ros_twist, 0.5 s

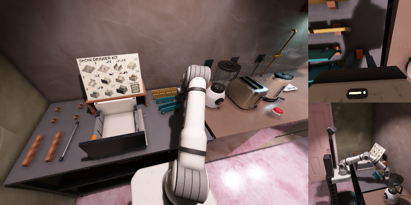R 670 -271 28, 0 1 -100, 1 -100 -1, 36. Base. Camera 3 133 739, 68 -15 -71, -21 -98 0

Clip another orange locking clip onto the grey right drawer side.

twist: {linear: {x: 0.000, y: 0.001, z: -0.009}, angular: {x: 0.00, y: 0.00, z: 0.00}}
gripper: {position: 0.000}
cmd_vel: {linear: {x: 0.000, y: 0.000}, angular: {z: 0.000}}
